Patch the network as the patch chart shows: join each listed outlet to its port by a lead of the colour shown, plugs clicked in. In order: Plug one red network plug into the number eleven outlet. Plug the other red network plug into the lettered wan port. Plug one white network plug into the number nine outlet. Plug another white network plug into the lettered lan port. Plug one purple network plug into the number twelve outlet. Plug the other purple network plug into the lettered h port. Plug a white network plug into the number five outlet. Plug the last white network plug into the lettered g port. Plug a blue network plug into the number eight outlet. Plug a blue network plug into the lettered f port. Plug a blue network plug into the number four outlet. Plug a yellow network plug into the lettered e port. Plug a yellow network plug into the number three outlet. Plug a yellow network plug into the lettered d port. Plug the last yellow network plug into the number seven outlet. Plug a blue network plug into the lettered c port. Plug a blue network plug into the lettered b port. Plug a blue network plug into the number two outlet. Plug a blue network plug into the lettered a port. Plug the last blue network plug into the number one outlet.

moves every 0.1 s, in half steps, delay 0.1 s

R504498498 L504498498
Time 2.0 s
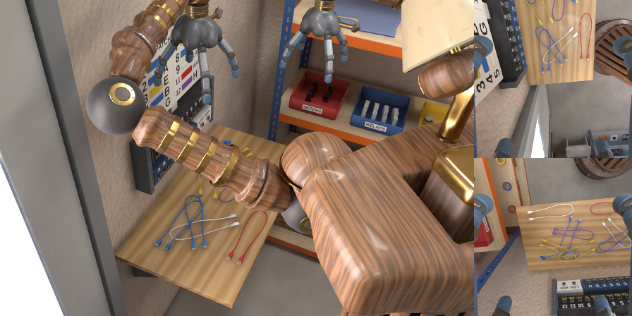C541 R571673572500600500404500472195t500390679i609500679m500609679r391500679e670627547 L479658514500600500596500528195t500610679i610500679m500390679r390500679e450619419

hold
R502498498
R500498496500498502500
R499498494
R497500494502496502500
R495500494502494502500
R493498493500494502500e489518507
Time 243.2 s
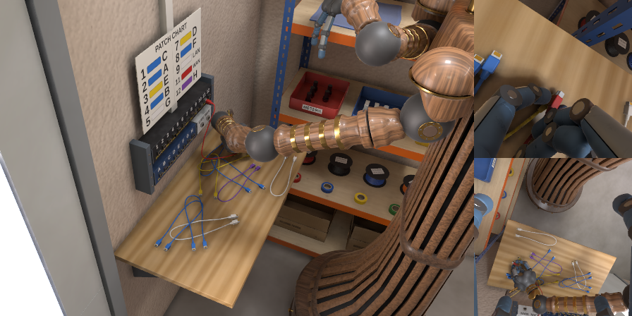C541 R595664586513597479429495430195t500390679i609500679m500609679r391500679e594620500 L523806616539580545552440561000t500479646i517500679m500524604r483500679e530702497

L504498502502500498500t500495495
L504500502t500495496
Lt500495495
Lt500495492
hold
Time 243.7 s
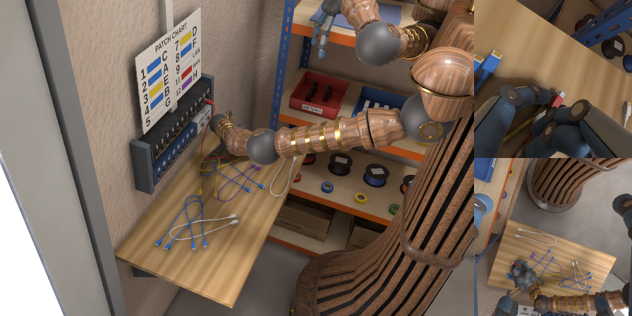C541 R595664586513597479429495430195t500390679i609500679m500609679r391500679e594620500 L524806616540579547551438560000t500479648i517500679m500524605r483500679e531704497

Lt500495492
Li492500499r508500499
Lt500495494
Lt500495495i492500499r508500499
Li491500498r508500498
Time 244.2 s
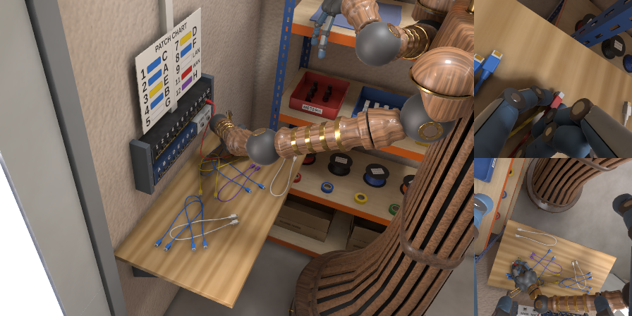C541 R595664586513597479429495430195t500390679i609500679m500609679r391500679e594620500 L523806616540579547551438560000t500479646i514500680m500524604r486500680e531704497

Lt500495495i490500496r509501497
Lt500495496i488499495r511501496
Lt500495495i484499492r514501493
Lt500495492i483498491r517500491
Lt500495492
hold
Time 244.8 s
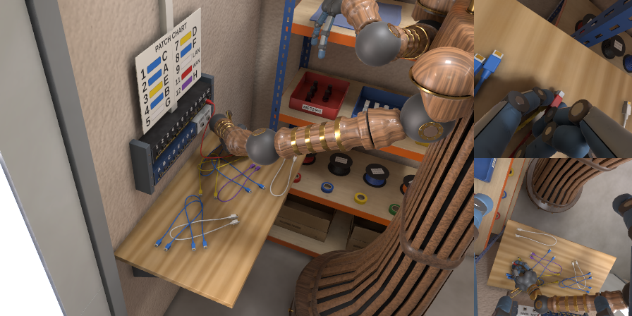C541 R595664586513597479429495430195t500390679i609500679m500609679r391500679e594620499 L523806616540579547551438560000t500479647i512500681m500524605r487500681e531704496

hold
L504496502
L504490502
L504480502
L504472502
L504468500
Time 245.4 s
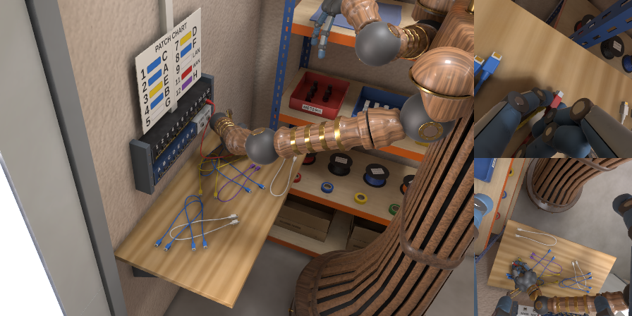C541 R595665586513597479429495430195t500390679i609500679m500609679r391500679e594620500 L524804616540579547551438560000t500479647i512499681m500525604r487500681e530703496

L504466502
L502470502
L502478502
hold
hold
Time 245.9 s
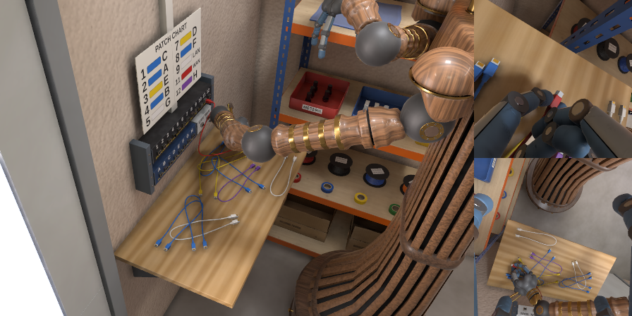C541 R595664586513597479429495430195t500390679i609500679m500609679r391500679e594620500 L524797616540579547551439560000t500479646i512499681m500524605r487500681e527698493

hold
hold
L504488500
L504478498500498498500
L501470494502492496500
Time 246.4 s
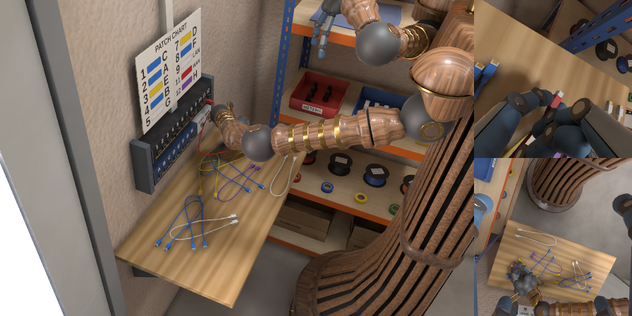C541 R595664586513597479429495430195t500390679i609500679m500609679r391500679e594620500 L524795616540579547551438560000t500479647i512499681m500525604r487500681e527698493

L505466492503488492500
L507462485505482488500
L506460481507476483500
L506464479508472481500
L508468479508470479500
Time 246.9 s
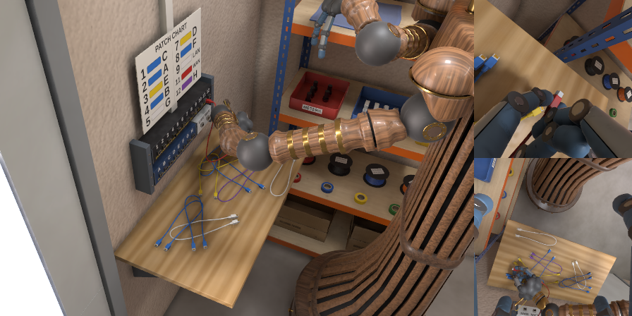C541 R595664586513597479429495430195t500390679i609500679m500609679r391500679e594620500 L525785613539572557533431564000t500479646i512499681m500524605r487500681e524696481

L508468479508470479500
L508468481508472479500
L508470481510472477500
L508470481510472477500
L508470479508472477500e511510445
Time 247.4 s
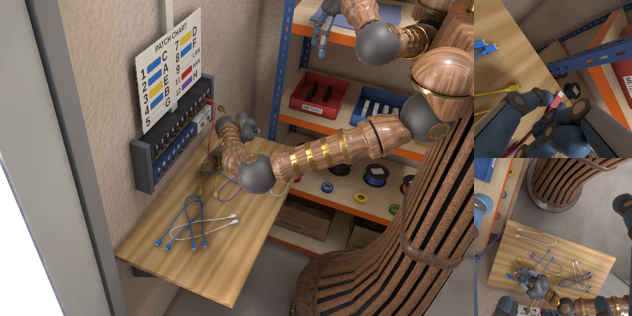C541 R595664586513597479429495430195t500390679i609500679m500609679r391500679e594620500 L526776607534559573499422563000t500479647i512499681m500525604r487500681e524699462

L508470481508472477500
L508470481510472479500
L510472481510474479500
L509470483510474477500
L509470483510474477500
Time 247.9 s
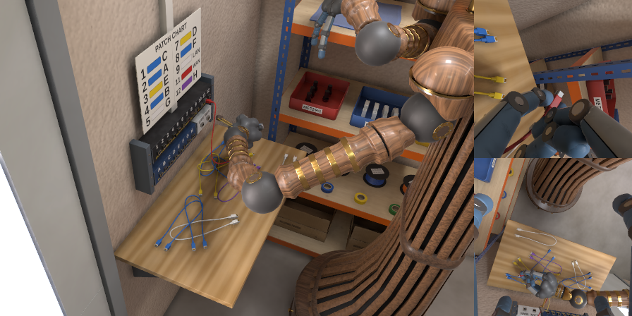C541 R595664586513597479429495430195t500390679i609500679m500609679r391500679e594620500 L527768602524546586467421552000t500479646i512499681m500524605r487500681e527700446

L505472484512474477500
L500476482512474477500
L496478482512474477500
L492480481512474477500
L488480481512474477500
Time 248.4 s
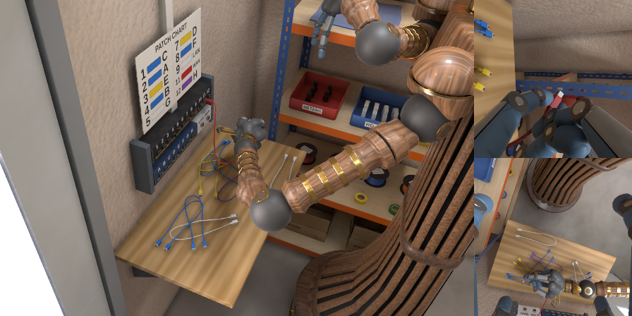C541 R595664586513597479429495430195t500390679i609500679m500609679r391500679e594620500 L526760597509532594438428531000t500479647i512499681m500525604r487500681e532704434

L484480483512476477500
L484482483512476477500
L484482483514476477500
L484484483514476477500
L485486487516476476500
